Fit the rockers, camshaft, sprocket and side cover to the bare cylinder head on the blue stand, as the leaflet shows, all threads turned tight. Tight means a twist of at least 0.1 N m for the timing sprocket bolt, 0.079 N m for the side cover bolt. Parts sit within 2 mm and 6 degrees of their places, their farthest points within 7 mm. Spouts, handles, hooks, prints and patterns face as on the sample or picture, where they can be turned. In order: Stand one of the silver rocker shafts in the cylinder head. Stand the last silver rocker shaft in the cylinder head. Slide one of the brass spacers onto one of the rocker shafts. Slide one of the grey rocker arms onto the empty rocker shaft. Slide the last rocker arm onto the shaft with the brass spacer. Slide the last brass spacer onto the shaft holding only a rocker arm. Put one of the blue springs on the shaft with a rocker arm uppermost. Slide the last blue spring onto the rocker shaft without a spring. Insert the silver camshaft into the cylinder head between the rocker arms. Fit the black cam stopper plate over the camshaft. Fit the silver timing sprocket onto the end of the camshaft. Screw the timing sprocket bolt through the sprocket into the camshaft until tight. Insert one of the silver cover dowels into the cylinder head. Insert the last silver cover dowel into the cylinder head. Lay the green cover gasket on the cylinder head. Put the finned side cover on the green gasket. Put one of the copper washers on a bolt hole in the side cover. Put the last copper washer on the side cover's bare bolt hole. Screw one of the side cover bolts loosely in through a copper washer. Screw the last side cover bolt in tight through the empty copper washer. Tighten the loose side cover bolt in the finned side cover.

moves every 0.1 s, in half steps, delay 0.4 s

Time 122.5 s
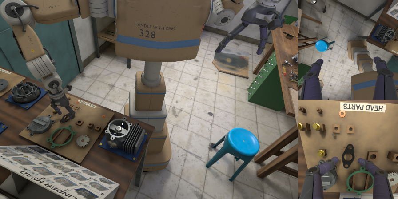C549 R412694384500600500593500463049t500467646i500532646e386588417 L582581381500600500400500491126t500575646i500426647e601514438

hold
Rt500505500i500495500
Rt500501500i500498500
Rt500505499i500492499
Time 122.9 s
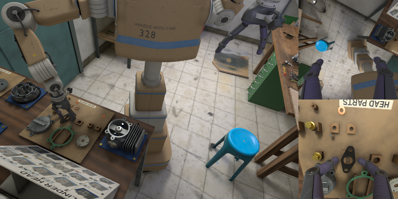C549 R412698384500600499593500464049t500467646i500532646e387590416 L582581381500600500400500491126t500575646i500426647e601514438

Rt500504500i500496500
Ri500496501
Rt500503501i500497501
Rt500501500i500500501
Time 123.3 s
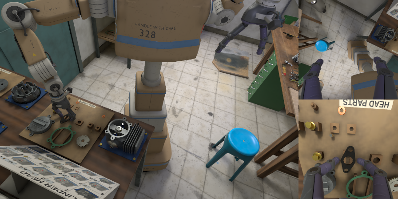C549 R412698384500600499593500464044t500469646i500530646e387590416 L582581381500600500400500491126t500575646i500426647e601514438

Rt500503499i500494498
Rt500507498i500488496
Rt500510497i500484495
Ri500486496
Rt500511497i500485496
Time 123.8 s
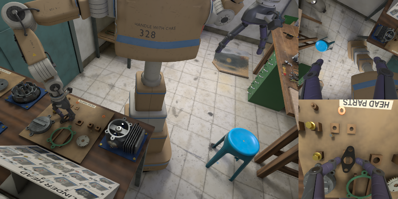C549 R412697384500600499593500464036t500473646i500526647e387590416 L582581381500600500400500491126t500575646i500426647e601514438

hold
hold
R504482501
R511464498
R539456490
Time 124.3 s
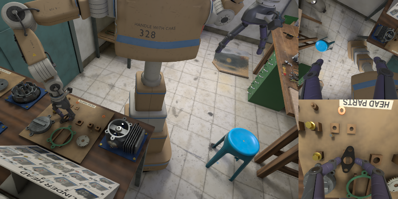C549 R412698384500600499593500464033t500474645i500523646e387590416 L582581381500600500400500491126t500575646i500426647e601514438

R568456481
R588456473
R597456470e550482428
R601456471
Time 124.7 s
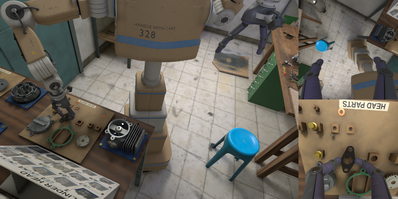C549 R413694384500600499593499464033t500475645i500524646e386589416 L582581381500600500400500491126t500575646i500426647e601514438

R598456473
R598456473
R596458474
R600464473
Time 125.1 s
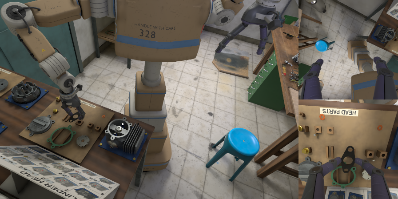C549 R429685378500600499593500464033t500475645i500524646e393586406 L582581381500600500400500491126t500575646i500426647e601514438

R602472469
R603478470e593486452
R599482471e592486460
R587490475e588486471
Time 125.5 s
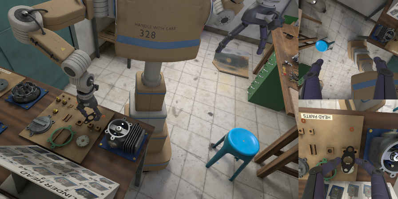C549 R450677372500600499593500464033t500475645i500524646e407582392 L582581381500600500400500491126t500575646i500426647e601514439

R572498480e577492480
R542510489e548500489
R514520496
R499516502
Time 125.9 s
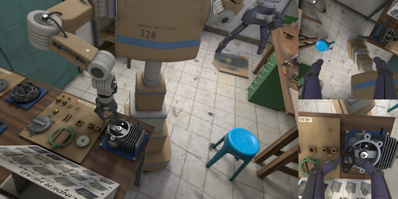C549 R471672365500600499593500464033t500475645i500524646e426580382 L582581381500600500400500491126t500575646i500426647e601514439

hold
hold
hold
hold
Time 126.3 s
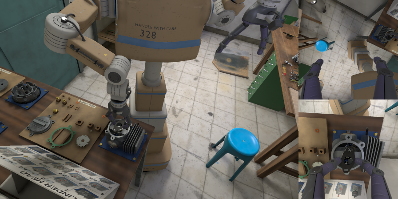C549 R481675362500600499593500464033t500475645i500524646e437580379 L582581381500600500400500491126t500575646i500426647e601514439

hold
R499498504
R497498503
hold
hold
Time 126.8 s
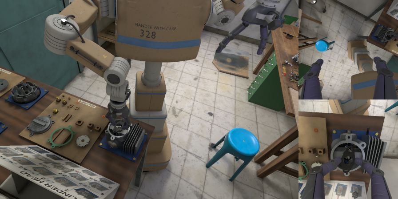C549 R481676362500600499593500464033t500475645i500524646e437580379 L582581381500600500400500491126t500575646i500426647e601514439

hold
R501504503502500501500
R501512503
R499514502
R499512502
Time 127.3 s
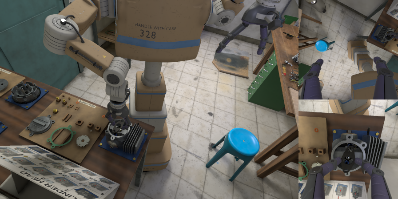C549 R480676362500600499593500464033t500475645i500524646e436580380 L582581381500600500400500491126t500575646i500426647e601514439

hold
hold
R501498503
hold
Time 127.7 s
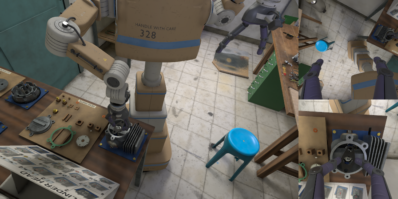C549 R480678362500600500593500464033t500475645i500524646e437582379 L582581381500600500400500491126t500575646i500426647e601514439

hold
R499502504
R499508504
hold
R501500503
hold
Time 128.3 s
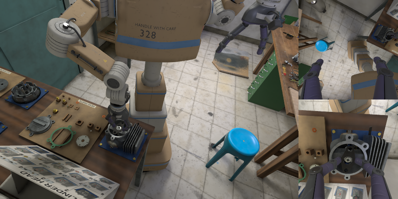C549 R481679362500600500593500464033t500475645i500524646e437583379 L582581381500600500400500491126t500575646i500426647e601514439

hold
Rt500508498i500489497
Rt500503499i500496499
Rt500499500i500501500
Rt500497500i500503500
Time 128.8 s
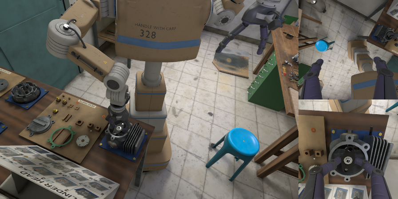C549 R481681362500600500593500464032t500474645i500523646e438584379 L582581381500600500400500491126t500575646i500426647e601514439

Ri500503500
hold
R499496502
R499486502
R499474502t500501500i500503500
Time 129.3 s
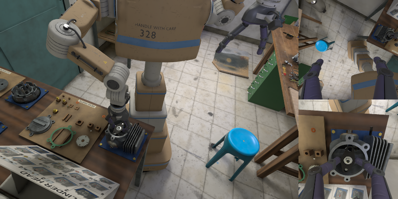C549 R481681362500600500593500464037t500472646i500525646e438584379 L582581381500600500400500491126t500575646i500426647e601514439

R501468504t500500501
R501472504
R499482502t500499500
R499492502i500500501
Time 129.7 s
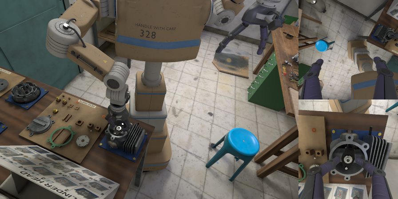C549 R480679362500600500593500464039t500471646i500527646e437583379 L582581381500600500400500491126t500575646i500426647e601514439

hold
hold
hold
Rt500494502i500507501
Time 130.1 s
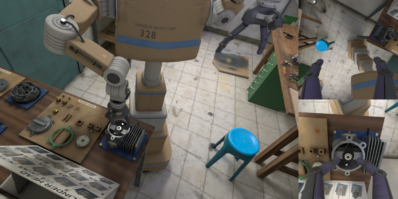C549 R480675362500600500593500464042t500471646i500529646e437580380 L582581381500600500400500491126t500575646i500426647e601514439

Rt500479504i500521503
Rt500466502i500535501
Rt500464498i500537498
Rt500476496
Rt500488497
hold
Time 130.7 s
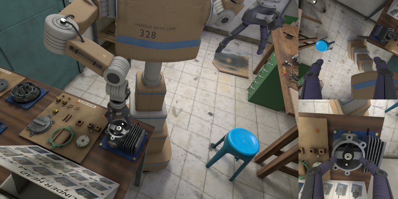C549 R480675362500600500593500464070t500456650i500542650e436580380 L582581381500600500400500491126t500575646i500426647e601514439

hold
R496482501500494500500t500506500i500495500
R485472499500484500500t500513500i500488500
R454480493500460500500t500512500i500489500
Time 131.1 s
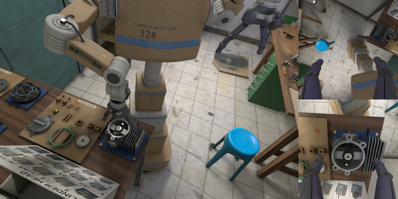C549 R480675362500600500593500464126t500425646i500573647e436580380 L582581381500600500400500491126t500575646i500426647e601514439

R422496486500436500500t500510499i500490499
R405504480500422500500t500507500i500490500
R397508479500414500500t500505500i500489500e442484522
R397508479498414499500t500505500i500488500e450484523
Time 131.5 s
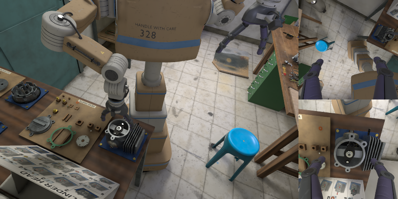C549 R478671362500600500596500473113t500434646i500564647e435578380 L582581381500600500400500491126t500575646i500426647e601514439

R399510480498412499500t500506500i500489498e452498524
R411526482497414501500t500507500i500489493e457520519
R427546485499416502500t500508500i500488488e473540510
R456560491499422502500t500508498i500495494e496548501
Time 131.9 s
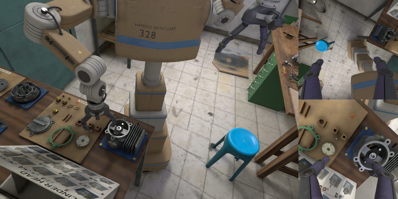C549 R458673357500600500596500529092t500444646i500552647e423575384 L582581381500600500400500491126t500575646i500426647e601514439

R484566499497434501500t500508494i500497494e506550496
R497554501497456501500t500508491e510544495
R503534503500478500500
R503516503500490500500t500504494
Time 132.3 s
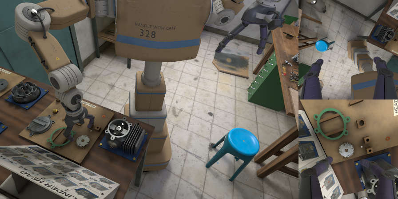C549 R440681353500600500562500579066t500453646i500536638e413578388 L582581381500600500400500491126t500575646i500426647e601514439

Rt500503496
Rt500502499i500499500
Rt500501504i500495499
Rt500498502i500500499
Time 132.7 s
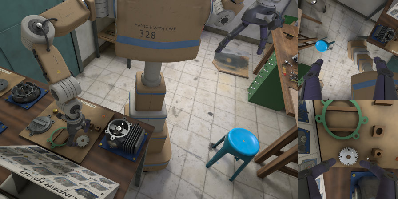C549 R439691353500600500537500593056t500462637i500534634e414586388 L582581381500600500400500491126t500575646i500426647e601514439

Rt500500499i500500499
Rt500501496i500503500
hold
R503496503i500501501
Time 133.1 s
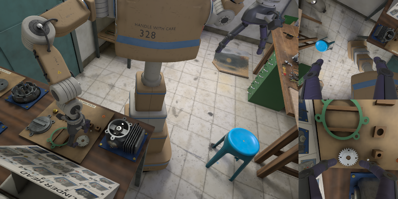C549 R439692353500600500537500593051t500464637i500532634e414587388 L582581381500600500400500491126t500575646i500426647e601514439

hold
R504496501
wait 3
R501512504
R501526504
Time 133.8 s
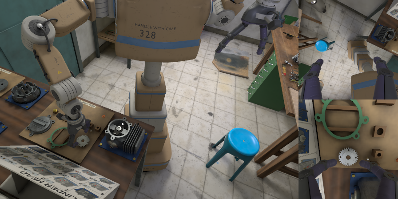C549 R440692353500600500537500593053t500465633i500535634e415587388 L582581381500600500400500491126t500575646i500426647e601514439

R501528503497500501500
R503524503
R503514503
hold
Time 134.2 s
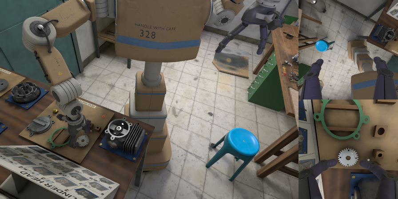C549 R439694353500600500537500593053t500465633i500535634e415588387 L582581381500600500400500491126t500575646i500426647e601514439

hold
hold
Rt500501500i500499500
Rt500504499i500494499
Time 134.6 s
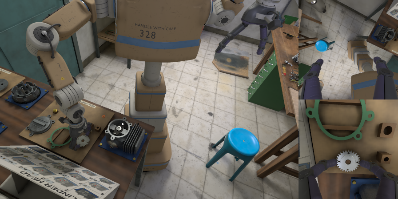C549 R440698353500600499537501593053t500465633i500535634e416591387 L582581381500600500400500491126t500575646i500426647e601514439

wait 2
R501482503t500503499i500495499
R503462503t500504499i500494498
R513432505i500493498
R526414509t500505498i500492497
R548410514t500506498i500491497
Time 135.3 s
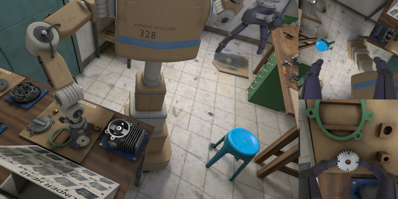C549 R440698353500600499537501593049t500467633i500532634e416591387 L582581381500600500400500491126t500575646i500426647e601514439

R570418518t500507497i500490496
R590440522503500499500t500508497i500489496e543466479
R602464524e560480472
R605480528e571496472
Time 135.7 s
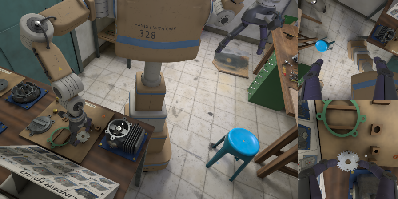C549 R442686353500600498537502593049t500466633i500532634e414584388 L582581381500600500400500491126t500575646i500426647e601514439

R607486528e575498473
R593492526
R576498520
R544512513
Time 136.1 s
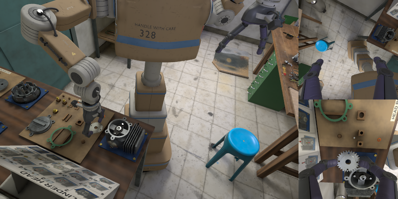C549 R459674357500600499537501593049t500467633i500532634e421577385 L582581381500600500400500491126t500575646i500426647e601514439

R517522506
R501516503
hold
hold
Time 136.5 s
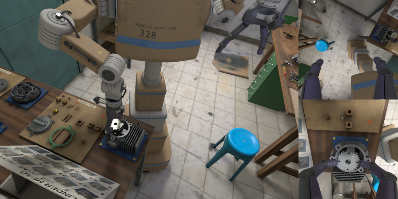C549 R478673362500600499537501593049t500467633i500532634e435577380 L582581381500600500400500491126t500575646i500426647e601514439

hold
hold
hold
hold
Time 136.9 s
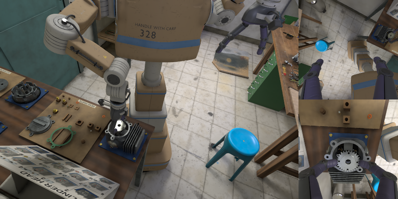C549 R481676362500600499537501593049t500467633i500532634e437580379 L582581381500600500400500491126t500575646i500426647e601514439

R497498501
hold
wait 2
R501502503500498500500
R499508504501496503500
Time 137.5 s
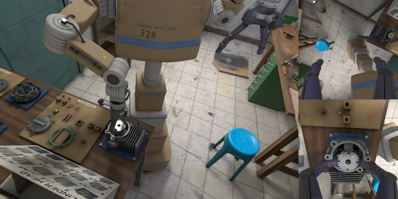C549 R480676362500600499537501593049t500467633i500532634e437580379 L582581381500600500400500491126t500575646i500426647e601514439

R499512504
R501510504
R501506503
hold
hold
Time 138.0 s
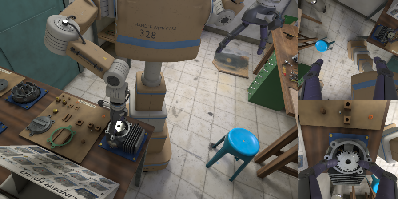C549 R480678362499600500535500594049t500467633i500532634e437580379 L582581381500600500400500491126t500575646i500426647e601514439

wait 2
R499500502
R499502502
R501504503
R501502503
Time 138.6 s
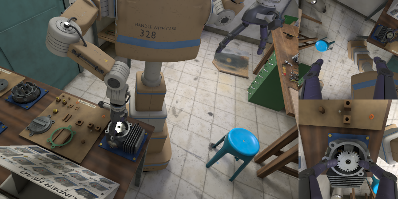C549 R480679362499600500535500594049t500467633i500532634e438582379 L582581381500600500400500491126t500575646i500426647e601514439

hold
hold
Rt500506498i500492497
Rt500502499i500497499
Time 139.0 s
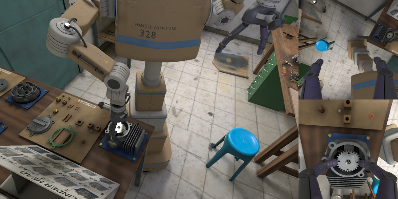C549 R480681362499600500535500594049t500467633i500532634e438582379 L582581381500600500400500491126t500575646i500426647e601514439

R499494504t500499502i500501502
R499490504i500502503
R499486502
R501484503t500498501i500501500
R501480503i500501500
R499476502
R499476502t500499500
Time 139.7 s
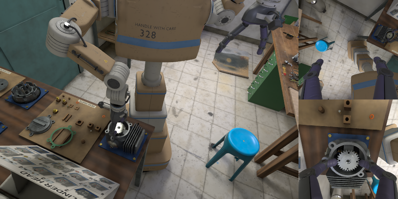C549 R480680362499600500535500594052t500466635i500534636e438582379 L582581381500600500400500491126t500575646i500426647e601514439

R501480504i500501500
R501486503
R499494502
hold
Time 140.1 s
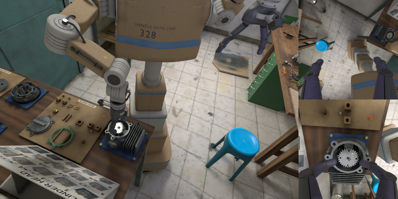C549 R480676362499600500535501594054t500464635i500535636e437580379 L582581381500600500400500491126t500575646i500426647e601514439

hold
R497484503500498500500t500512495i500489495
R489472507500494500500
R463480517500480500500i500490496
R433498528500466500500i500493498
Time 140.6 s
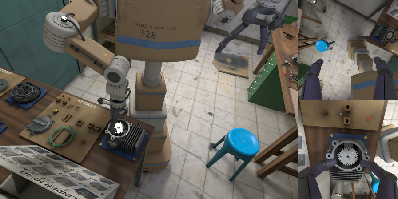C549 R480674362499600500535500594056t500463635i500536636e437578379 L582581381500600500400500491126t500575646i500426647e601514439

R412510533501458498500t500501499i500495499
R405512537501454498500t500505499i500499499
R403512536500452500500t500507499i500498499e419496538
R405512537499454502500t500503500i500498500e429496541
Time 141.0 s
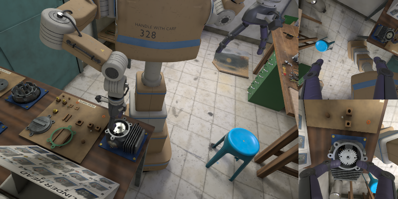C549 R477671364499600500529501596034t500475631i500525632e433576380 L582581381500600500400500491126t500575646i500426647e601514439

R407514538500452500500t500499500i500496499e419512552
R407516538500452500500i500500501e418522561
R405516537500452500500t500499500e427524566
R407518538499454502500i500501500e431526571
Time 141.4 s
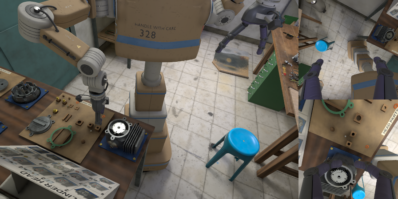C549 R457674370500600500496500600025t500479630i500522630e415576387 L582581381500600500400500491126t500575646i500426647e601514439

R405516537499452502500
R405516537499452502500t500501500
R407514536500452500500
R407516536500452500500
